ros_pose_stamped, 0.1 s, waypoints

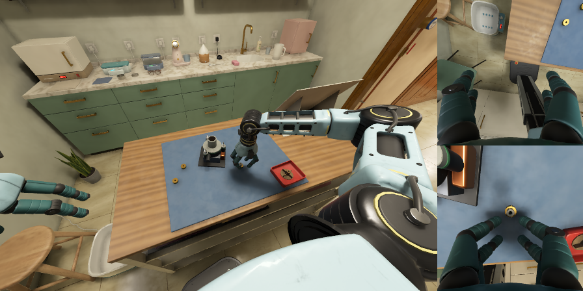R 411 -316 67, 0 0 -100, -27 -96 -1, 26, tips 19 -21 131, 19 21 131, -19 21 131, -19 -21 131. L 352 213 296, 0 0 -100, 0 -100 0, 112, tips 19 66 131, 19 -66 131, -19 -66 131, -19 66 131. Base. Head -28 47. Camera 124 -38 585, 60 -33 -73, -47 -88 0
right_pose: {position: {x: 0.4105, y: -0.3155, z: 0.0671}, orientation: {x: -0.990, y: 0.138, z: -0.001, w: 0.002}}
right_gripper: {position: 0.0262}
right_thumb: {thumb_x: 0.0187, thumb_y: -0.0211, thumb_z: 0.1311}
right_index: {index_x: 0.0186, index_y: 0.0214, index_z: 0.1314}
right_middle: {middle_x: -0.0186, middle_y: 0.0208, middle_z: 0.1309}
right_ring: {ring_x: -0.0186, ring_y: -0.0208, ring_z: 0.1309}
left_pose: {position: {x: 0.3523, y: 0.2127, z: 0.2957}, orientation: {x: -1.000, y: 0.000, z: 0.001, w: 0.000}}
left_gripper: {position: 0.1117}
left_thumb: {thumb_x: 0.0186, thumb_y: 0.0661, thumb_z: 0.1310}
left_index: {index_x: 0.0186, index_y: -0.0661, index_z: 0.1311}
left_middle: {middle_x: -0.0186, middle_y: -0.0661, middle_z: 0.1311}
left_ring: {ring_x: -0.0186, ring_y: 0.0661, ring_z: 0.1310}
base: {forward: 0.0000, left: 0.0000, turn_left: 0.000}
head: {pan: -0.494, tilt: 0.812}

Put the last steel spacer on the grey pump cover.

right_pose: {position: {x: 0.4103, y: -0.3158, z: 0.0658}, orientation: {x: -0.990, y: 0.138, z: -0.001, w: 0.003}}
right_gripper: {position: 0.0267}
right_thumb: {thumb_x: 0.0187, thumb_y: -0.0214, thumb_z: 0.1306}
right_index: {index_x: 0.0186, index_y: 0.0213, index_z: 0.1314}
right_middle: {middle_x: -0.0186, middle_y: 0.0209, middle_z: 0.1308}
right_ring: {ring_x: -0.0186, ring_y: -0.0209, ring_z: 0.1308}
left_pose: {position: {x: 0.3521, y: 0.2127, z: 0.2957}, orientation: {x: -1.000, y: 0.000, z: 0.001, w: 0.000}}
base: {forward: -0.0003, left: -0.0004, turn_left: 0.000}
head: {pan: -0.491, tilt: 0.812}
